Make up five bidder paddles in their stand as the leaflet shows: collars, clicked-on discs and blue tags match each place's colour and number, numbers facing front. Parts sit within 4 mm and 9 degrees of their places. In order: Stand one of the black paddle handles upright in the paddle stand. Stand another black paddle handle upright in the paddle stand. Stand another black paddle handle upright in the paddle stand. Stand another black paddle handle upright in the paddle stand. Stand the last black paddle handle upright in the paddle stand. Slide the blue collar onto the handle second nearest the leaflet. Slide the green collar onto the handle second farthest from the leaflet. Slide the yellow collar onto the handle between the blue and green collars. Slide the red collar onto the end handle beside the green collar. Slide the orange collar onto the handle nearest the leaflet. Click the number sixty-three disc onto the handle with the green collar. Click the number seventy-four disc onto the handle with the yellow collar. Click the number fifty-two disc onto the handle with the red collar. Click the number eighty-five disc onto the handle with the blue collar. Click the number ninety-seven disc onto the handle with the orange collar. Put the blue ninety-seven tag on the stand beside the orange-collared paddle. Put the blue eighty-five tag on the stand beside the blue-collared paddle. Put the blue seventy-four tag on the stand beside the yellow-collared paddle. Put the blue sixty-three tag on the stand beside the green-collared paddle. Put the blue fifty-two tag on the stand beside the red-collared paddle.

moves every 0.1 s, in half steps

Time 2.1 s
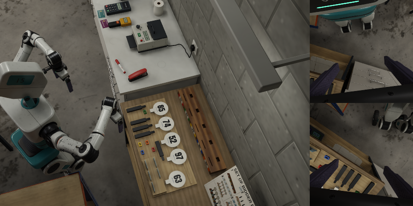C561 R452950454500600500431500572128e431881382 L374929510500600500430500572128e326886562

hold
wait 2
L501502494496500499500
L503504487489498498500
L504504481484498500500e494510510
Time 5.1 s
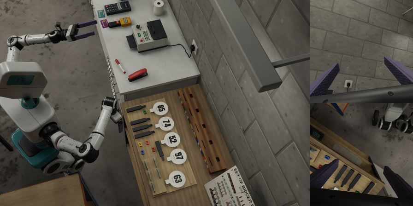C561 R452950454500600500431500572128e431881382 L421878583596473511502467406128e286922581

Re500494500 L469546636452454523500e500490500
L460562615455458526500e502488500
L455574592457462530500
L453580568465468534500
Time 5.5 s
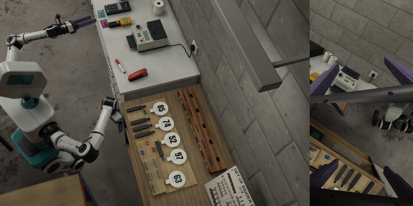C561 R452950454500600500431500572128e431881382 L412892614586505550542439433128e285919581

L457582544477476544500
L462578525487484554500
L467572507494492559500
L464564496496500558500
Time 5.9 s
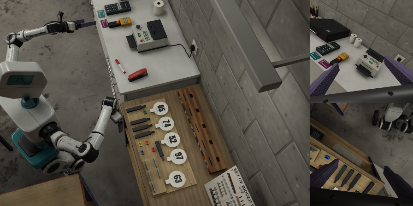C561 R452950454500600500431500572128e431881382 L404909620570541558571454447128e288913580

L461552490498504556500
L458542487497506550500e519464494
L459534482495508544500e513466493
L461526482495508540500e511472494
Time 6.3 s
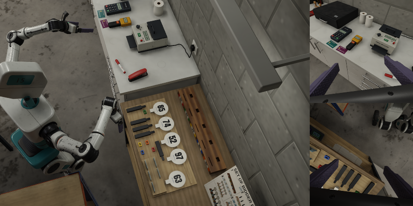C561 R452950454500600500431500572128e431881382 L395919617552566554581482444128e291906579

L465520481495508534500e511476494
L472514484495508526500e507480494
L477510487496506519500
L484506491497504515500
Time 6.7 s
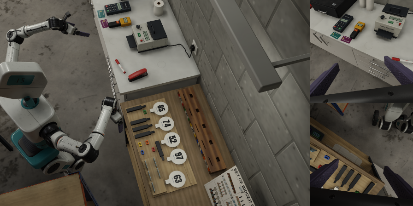C561 R452950454500600500431500572128e431881382 L388922613540577549579497439128e293902578

L491504496
hold
hold
hold
hold
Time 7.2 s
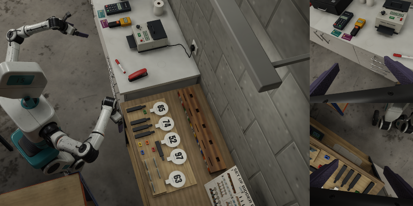C561 R452950454500600500431500572128e431881382 L387923613538579549579500439128e293902578

R499500504502502502500
R496498509509504504500
R491496516514506507500e497508484 L500500498500500502500
R489494523521510510500e492504483
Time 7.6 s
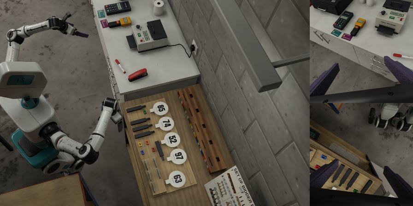C561 R451950456497600506433494574128e431882380 L387923613538579549579500439128e293902578

R489488533525512511500e491508477
R489482541532516514500e492516473 L500500502
R488474548537518518500e491520469
R490464556544520521500e490526465
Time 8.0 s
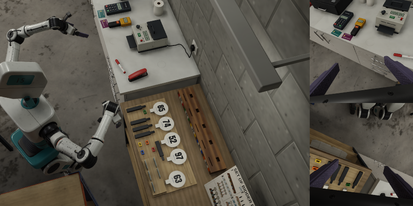C561 R449946465488595529444469577128e429885375 L387923613538579549579500439128e294901578

R493450561548524524500e492532463
R498436566553528527500e492536463
R506420566558530530500e492540463
R516404564561532534500e494546464
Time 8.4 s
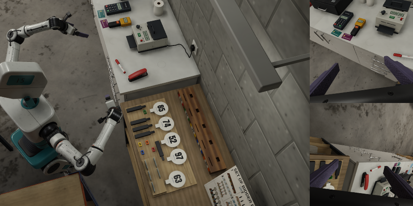C561 R448932479481572567469431566128e427892367 L387923613538579549579500439128e294901578

R527388558564534537500e497550470
R541378546567534543500e500556473
R557372535568536547500e504560479
R572374521567536551500e507560486
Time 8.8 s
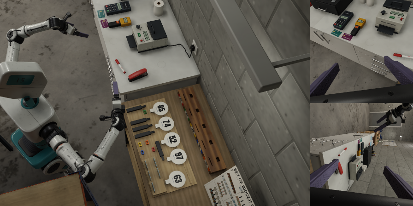C561 R457906489488526596509404527128e427904361 L387923613538579549579500439128e294901578

R585380506564534558500e513566493
R599394495561534562500
R608414488558532567500
R610442488550528571500
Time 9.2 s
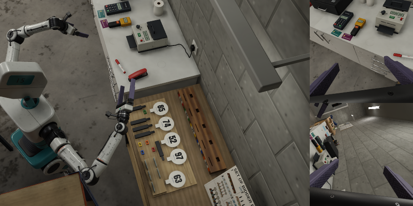C561 R478883488512480597553418476128e430917362 L387923613538579549579500439128e294901578

R608472497543524574500 L500500500
R600500509536520578500
R587526524528516580500
R567546543519512578500e538522551
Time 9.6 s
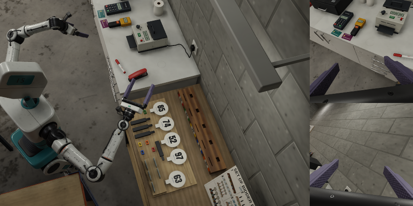C561 R499882489542470586581470450128e437925369 L387923613538579549579500439128e294901578

R544568560509506576500
R518586574498502574500
R492588577491500570500e533498556
R470594576481498564500e531482559
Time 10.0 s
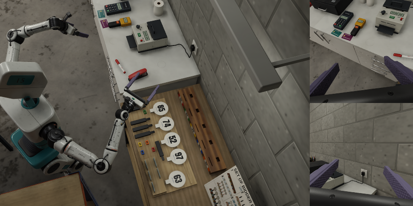C561 R504900505554498584583517447128e445928381 L387923613538579549579500439128e294901578

R460590568473498555500e527474559 Le500502500
R457584557467500546500e524470562 Le500500500
R459574538463504537500e519464559
R465560520461506527500e515458558
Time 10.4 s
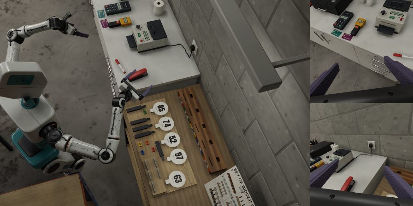C561 R496916516549531581574533442128e450922394 L387923613538579549579500439128e294901578

R477544505460506521500e511460551
R482530494460506515500e507460550
R486518485463508508500e503460542
R491508479466510505500e500464537
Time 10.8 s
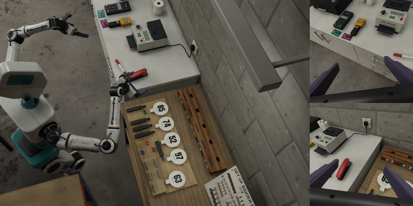C561 R491925516547562563566522429128e452913405 L387923613537579549579500439128e294901578

R495500477470508505500e498462535
R494498475472508502500e496468528
R494494475476508501500e496470528
R495492479480506502500e495474522
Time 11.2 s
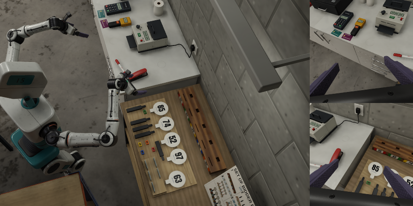C561 R490925511549574546561508421128e451905412 L387923613538579549579500439128e294901578

R496492482484504501500
R497492484488504501500
R497494488492504500500
hold
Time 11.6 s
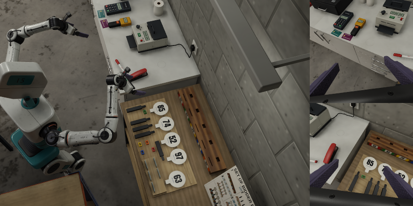C561 R489923507550578537559501419128e450902415 L387923613538579549579500439128e294902578

R500500498498500500500
hold
hold
R482516504497502505460
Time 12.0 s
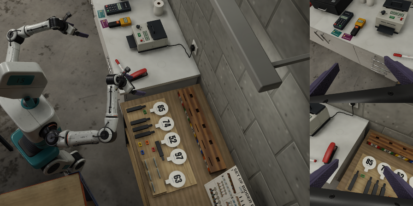C561 R489923507550579536559500419128e450902415 L387923613538579549579500439128e294902578

R461536509492502510460
R438558516489502515460
R420574520487504517500
R407586523487504517460e502512536
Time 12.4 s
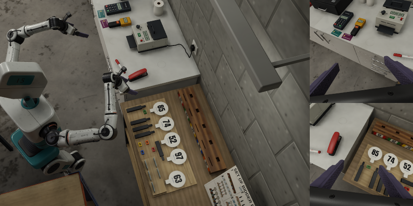C561 R476935510542586529557500418088e451903420 L387923613538579549579500439128e294902578

R403592523488502519460e501514541
R401592524488502519473e500518545
R399590524487502517500
R399592524489502517500
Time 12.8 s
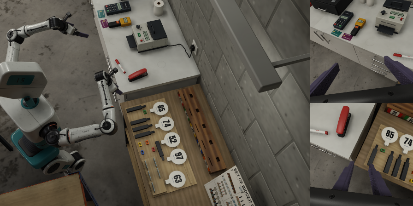C561 R454955516531593520555500417042e451907430 L387923613538579549579500439128e294901578

R401592524489502517500
R401590524489502517500
R399590524490502519500
R399590524490504519500e479538564
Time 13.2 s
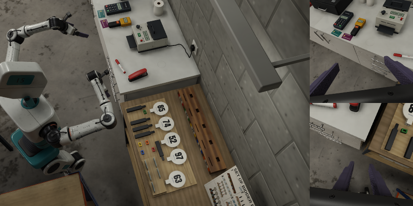C561 R432975521520597512554500416042e448915444 L387923613538579549579500439128e294901578

R400588522490504519500e475536563
R406582521490502519500
R416574519488502521500
R436556516491502516500
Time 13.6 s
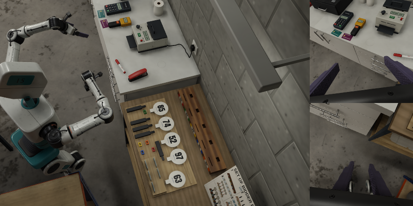C561 R412993526506600503551499414042e442924457 L387923613538579549579500439128e294902578

R457536509494502511500
R479516505
R494504501
R500500500500500502500
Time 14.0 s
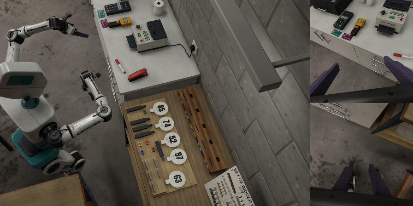C561 R406998527501600500551499414042e440928460 L387923613538579549579500439128e294902578

hold
hold
B500500499
B500500493
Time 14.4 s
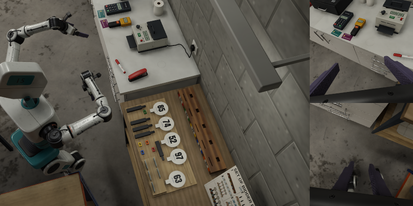C561 R406998527500600500550500414042e440928460 L387923613538579549579500439128e294902578

B500500483
B500500471
R502500500 L503500497 B500500459
B500500448
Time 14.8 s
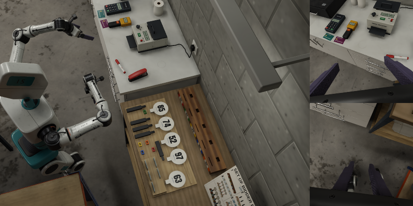C561 R412998520500600500543500410042e441928450 L400923607542579545573500432128e305902580

R502500498 B500500439
R502500498 L502500500500502500500 B500500432
B500500428
B500500425
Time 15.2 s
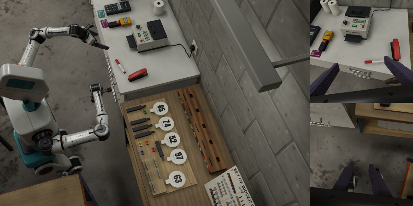C561 R424998501500600500524500403042e438928427 L430923589550579536558500418128e331902582

B500500424
B500500425
B500500428
B500500433
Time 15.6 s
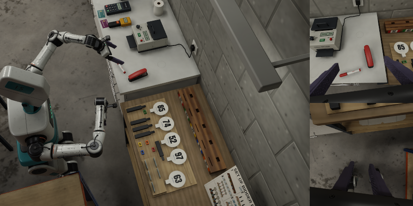C561 R433998477500600500502500400042e430928402 L459923561557579523538500407128e360902577

B500500441
B500500450
B500500460
B500500471
